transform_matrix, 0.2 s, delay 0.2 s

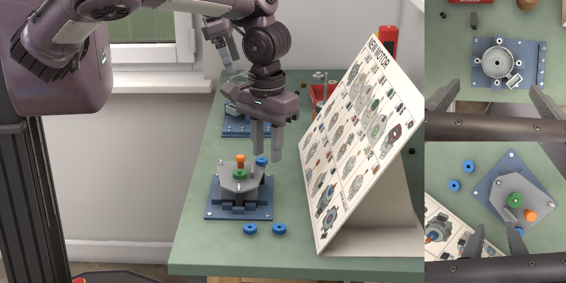R 467 -275 108, 0 -1 -100, -68 73 -1, 34. L 429 167 146, 29 -5 -95, -16 -99 0, 110. Base. Camera 363 -1192 571, 0 90 -43, 100 -2 -4
right matrix: -0.730 -0.683 0.005 0.467 -0.683 0.730 -0.005 -0.275 0.000 -0.007 -1.000 0.108; gripper: 0.034
left matrix: 0.943 -0.157 0.294 0.429 -0.150 -0.988 -0.049 0.167 0.298 0.003 -0.955 0.146; gripper: 0.110
base: 0.000 0.000 0.000

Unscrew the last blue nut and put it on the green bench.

right matrix: -0.982 -0.191 0.001 0.463 -0.191 0.982 -0.001 -0.226 0.000 -0.001 -1.000 0.103
left matrix: 0.943 -0.158 0.294 0.429 -0.149 -0.988 -0.050 0.168 0.298 0.003 -0.955 0.146
